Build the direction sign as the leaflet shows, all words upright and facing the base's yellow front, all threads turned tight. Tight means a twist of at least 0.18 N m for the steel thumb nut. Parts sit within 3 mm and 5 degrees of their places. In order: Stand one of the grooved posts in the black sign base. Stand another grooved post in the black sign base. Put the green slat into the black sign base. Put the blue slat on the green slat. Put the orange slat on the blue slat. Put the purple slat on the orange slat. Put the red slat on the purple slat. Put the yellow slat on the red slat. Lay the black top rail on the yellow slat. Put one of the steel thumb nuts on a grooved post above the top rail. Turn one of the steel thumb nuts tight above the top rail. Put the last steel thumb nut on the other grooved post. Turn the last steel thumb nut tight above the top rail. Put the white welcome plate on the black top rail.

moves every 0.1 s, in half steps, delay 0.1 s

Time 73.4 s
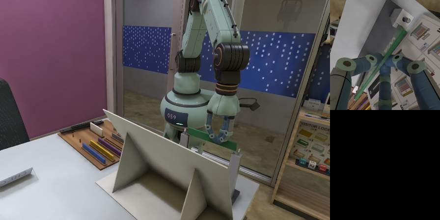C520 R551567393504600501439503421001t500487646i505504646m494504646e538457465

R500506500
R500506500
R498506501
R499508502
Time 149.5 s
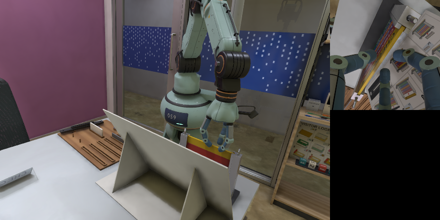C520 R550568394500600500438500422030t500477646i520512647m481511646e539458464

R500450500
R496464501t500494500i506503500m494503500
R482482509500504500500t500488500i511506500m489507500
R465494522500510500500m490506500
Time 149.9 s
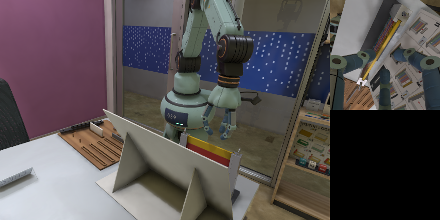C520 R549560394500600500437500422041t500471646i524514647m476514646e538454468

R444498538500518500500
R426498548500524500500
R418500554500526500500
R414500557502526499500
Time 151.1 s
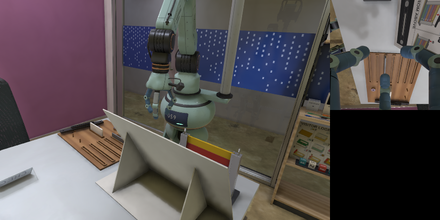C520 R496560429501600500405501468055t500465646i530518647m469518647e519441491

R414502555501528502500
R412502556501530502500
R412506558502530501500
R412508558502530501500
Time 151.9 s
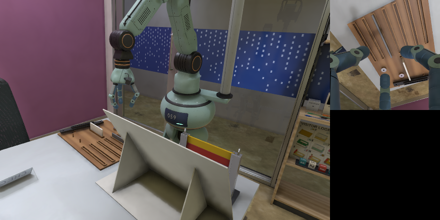C520 R458564454501600499401501514055t500465646i530518647m469518647e505442497

R416522555502528501500
R418526554501524502500
R416530555501522502500
R416536555501522502500
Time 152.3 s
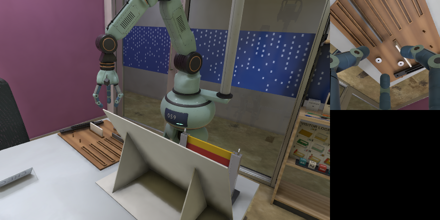C520 R440569467501600500405501532055t500465646i530518647m469518647e494447498

R419542552501522502500
R422546549501524502500
R424554548501526502500
R428558547501526502500
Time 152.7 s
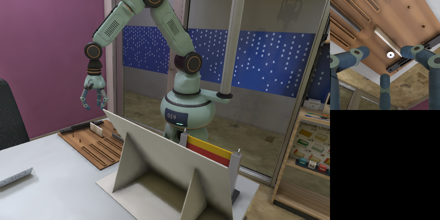C520 R422579478501600500413501549055t500465646i530518647m469518647e480456499

R430560547501526502500
R429560545501526502500
R431558544501526502500
R439552540501524502500
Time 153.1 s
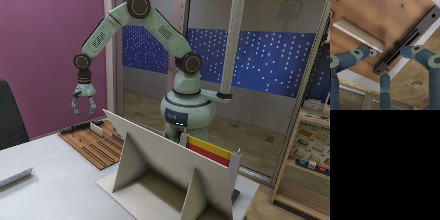C520 R407592488501600500424501565055t500465646i530518647m469518647e467468502

R454540529501518502500
R470524519501510502500
R486510508
hold
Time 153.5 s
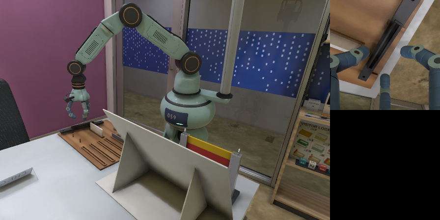C520 R400598493500600500431500572055t500465646i530518647m469518647e461475504

R500500500
hold
R502504499
R502520501
R505536503500502500500
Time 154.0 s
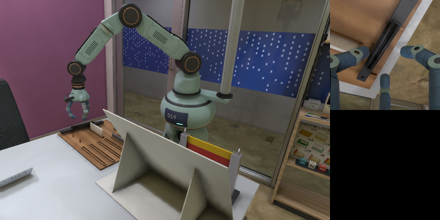C520 R400599493500600500430500572055t500465646i530518647m469518647e460476504

R505542503
R502540501
R500536500
R500530500
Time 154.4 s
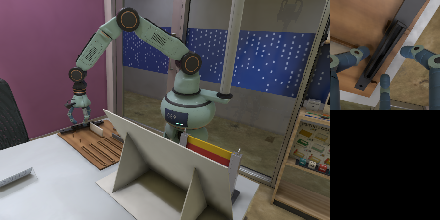C520 R401607493500600500431500572055t500465646i530518647m469518647e457481503

R502518499
hold
R500500500
Rt500505500i494497500m505497500
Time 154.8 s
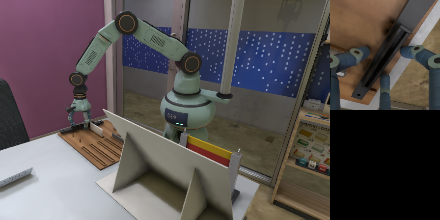C520 R401611493500600500431500572055t500465646i530518647m469518647e457483503

Rt500511500i489493500m510494500
Rt500511500i489493499m510494500
Rt500511500i495497499m510494500
Rt500499500i495497500m505497500
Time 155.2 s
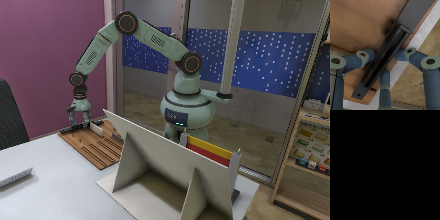C520 R401611493500600500431500572033t500475647i521512647m479512647e457483503

Rt500501499i499499499m501499499
Rt500509496i490493495m508494495
Rt500518493i483489490m516489490
Rt500522490i479486487m521486487
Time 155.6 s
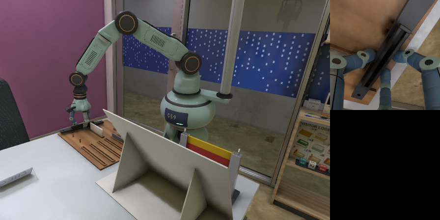C520 R401611493500600500431500572024t500476646i514511644m486511644e457483503

Rt500522490i485487491m515487491
Rt500521491i488488492m512488492
hold
hold
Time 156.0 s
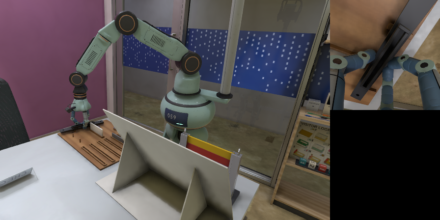C520 R401611493500600500431500572016t500476647i506509641m493509641e457483503

R500486500
R500470500500498500500
R500454500500494500500
R500440500500490500500
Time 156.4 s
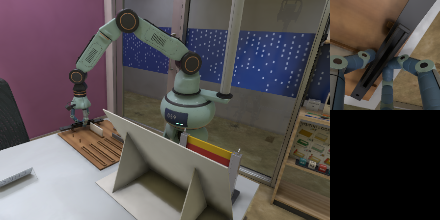C520 R401605493500600500429500571016t500476647i506509641m493509641e459479504

R500420500500486500500
R500404500499480498500
R500394500499478498500
R498392501499478498500
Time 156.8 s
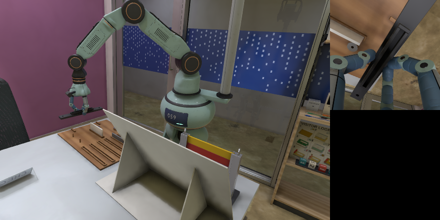C520 R401585493500600500420500561015t500476647i506509641m493509641e466467506

R501392498499478498500
R507394494499478498500
R525402485499476498500
R546416472499472498500
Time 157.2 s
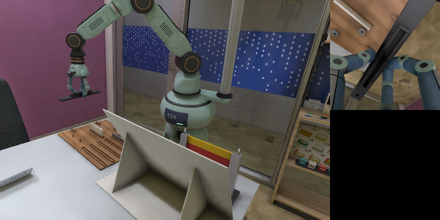C520 R403563492500600499411501546015t500476647i506509641m493509641e476456508

R569444458501472498500
R583470448501474498500
R589488446499476498500
R593496445499478498500
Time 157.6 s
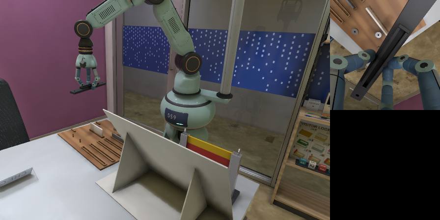C520 R420554481501600500404501527015t500476647i506509641m493509641e490447505

R593500445499478498500
R594500443499478496500
R594498443499478496500
R593498445499480498500
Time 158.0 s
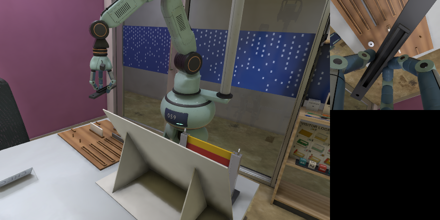C520 R440555469502600500401502511015t500476647i506509641m493509641e501442503

R591500446499480498500
R591500446499478498500
R593500445499478498500
R593498445499478496500
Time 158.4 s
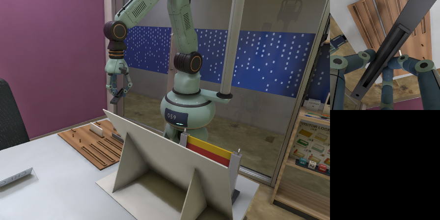C520 R460555457502600501400502495015t500476647i506509641m493509641e510439502

R592498443499478496500
R590500444499478498500
R593500445499478498500
R593500445499480496500
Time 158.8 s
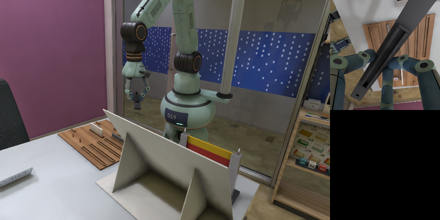C520 R481555445503600502402503478015t500476647i506509641m493509641e517438500

R592500443499480496500
R590500444499478498500
R592500443501478498500
R592500443501478498500
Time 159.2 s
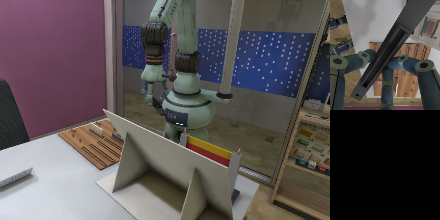C520 R501555433503600503407504463015t500476647i506509641m493509641e521438495

R592500443499478498500
R592500443499478496500
R592500443499480496500
R592502443499480498500
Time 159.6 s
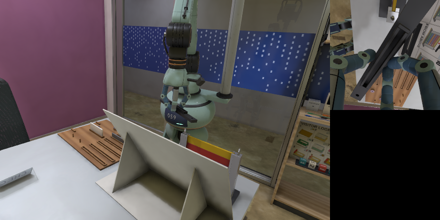C520 R521555421504600504414505448015t500476647i506509641m493509641e526441488

R592500441499478498500
R592500441499478498500
R592502443499478498500
R593504445499478498500
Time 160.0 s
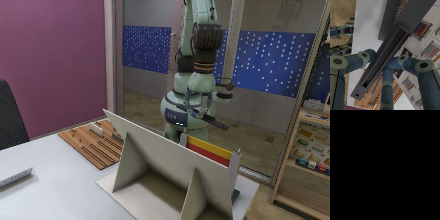C520 R541555408503600505424505435015t500476647i506509641m493509641e533446478

R589508446501476498500
R580516451501476498500
R553532466499482498500
R521540488499488498500
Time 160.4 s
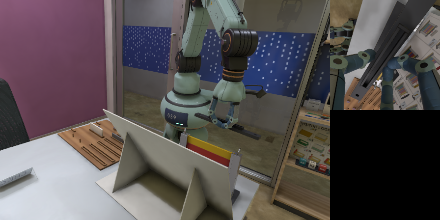C520 R557559398503600506436507424015t500476647i506509641m493509641e540454468

R503526497
hold
R498500501498500499500
hold
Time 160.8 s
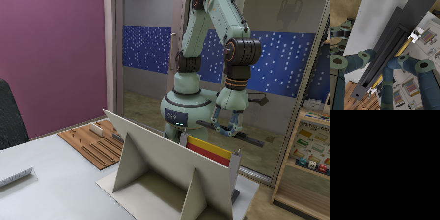C520 R558563398504600506438507422015t500476647i506509641m493509641e541455467

hold
R483500499503500497500
R466502497505500496500
R458504497507500496500
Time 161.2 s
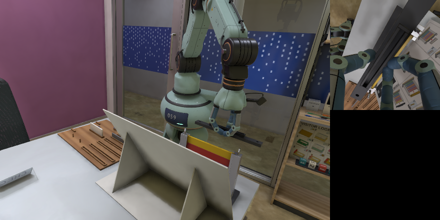C520 R554563398505600507438509422015t500476647i506509641m493509641e539456466

R458506497507500496500
R460506497505498496500
R463506496505498496500
R477508498503500497500
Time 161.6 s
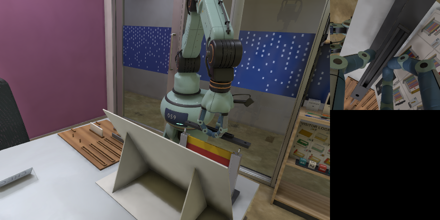C520 R545564397508599512439514422015t500476647i506509641m493509641e534458464

R488512501
R496508501
hold
hold
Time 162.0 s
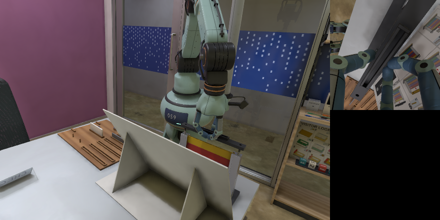C520 R544566397509599512439515422015t500476647i506509641m493509641e534459463

R500502500
R500504500
R500504500
R500504500
R500506500
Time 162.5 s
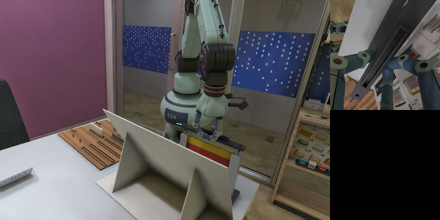C520 R544567397509599512439515422015t500476647i506509641m493509641e534459463

R500508500
R500508500
R500508500
R500506500
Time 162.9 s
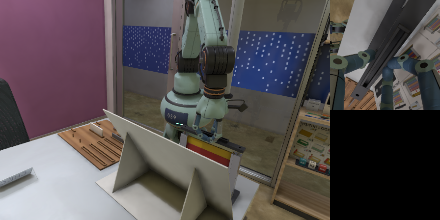C520 R544569397509599512439515422015t500476647i506509641m493509641e534460462

hold
hold
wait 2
R498500501
R498502501
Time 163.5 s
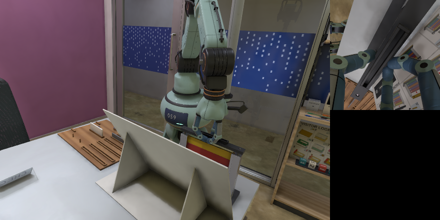C520 R544569397509599512439515422015t500476647i506509641m493509641e534460462

R500504500
R500506500
R500508500
hold
hold
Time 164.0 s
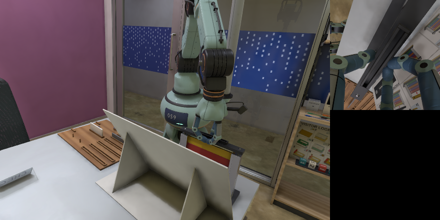C520 R544570397509599512439515422015t500476647i506509641m494509641e534461462

R500502500
R500498500
R498500501
R496500499
R494500500
R494502500
R498502501
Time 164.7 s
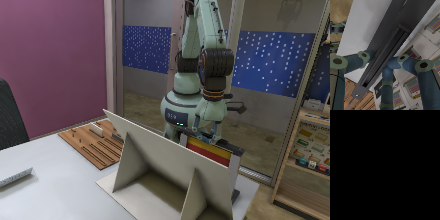C520 R544570397509599512439515422015t500475647i506509641m494509641e533460462

R502502499
R506502500
R509502502
R509502502
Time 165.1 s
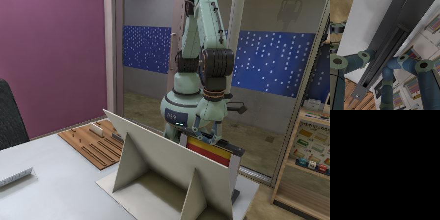C520 R544570397509599512439515422015t500476647i506509641m494509641e534461462

R504500501
R500500500
R496502499
R496502499
R498502499t500520490i492489493m508489493
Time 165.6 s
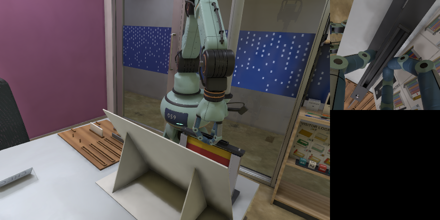C520 R544571397509599513439515422015t500476647i506510641m494510641e534461461

hold
R500500500
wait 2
R500502500t500521490i491488492m509489492
R500506500
